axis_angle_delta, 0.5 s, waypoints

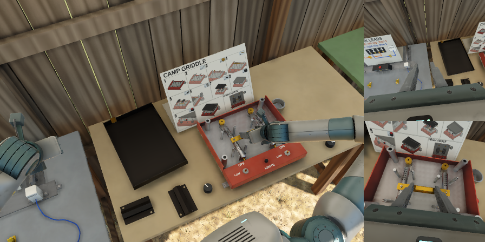R 583 -388 92, 59 0 -80, 0 -100 0, 66. L 565 338 487, 58 0 -82, 1 -100 0, 38. Base. Camera -3 124 1239, 54 -19 -82, -40 -92 -5

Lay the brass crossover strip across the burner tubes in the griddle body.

right position: -0.2 0.6 1.3; rotation: 1.00 0.05 -0.03 0.4; gripper: 6.4
left position: 0.0 0.0 0.0
base: 0.0 0.0 0.0
